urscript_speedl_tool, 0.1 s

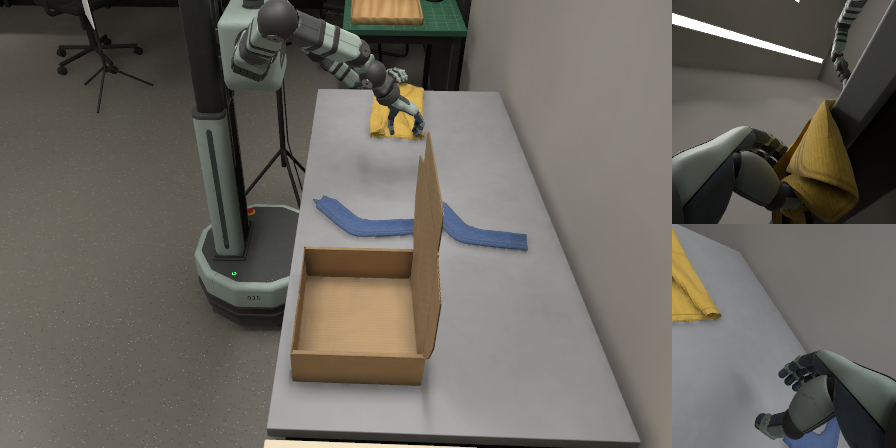R 185 782 1386, 0 100 0, 99 0 14, 50, tips 12 8 104, 18 70 105, 3 70 105, -11 71 102. L 228 921 1950, 45 31 -84, -16 95 27, 43, tips 13 -13 105, 17 -68 105, 4 -70 105, -10 -70 102. Base. Camera 1702, 0 63 78, 100 0 0

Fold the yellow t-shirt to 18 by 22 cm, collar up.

speedl(in_tool([0.000, 0.000, 0.000, 0.00, 0.00, 0.00]), a=5) # right
rq_move(96) # right
set_thumb([0.000, 0.000, 0.000]) # right
set_index([0.000, 0.000, 0.000]) # right
set_middle([0.000, 0.000, 0.000]) # right
set_ring([0.000, 0.000, 0.000]) # right
speedl(in_tool([0.000, 0.000, 0.000, 0.00, 0.00, 0.00]), a=5) # left
rq_move(96) # left
set_thumb([0.000, 0.000, 0.000]) # left
set_index([0.000, 0.000, 0.000]) # left
set_middle([0.000, 0.000, 0.000]) # left
set_ring([0.000, 0.000, 0.000]) # left
set_base([0.000, 0.000, 0.00])
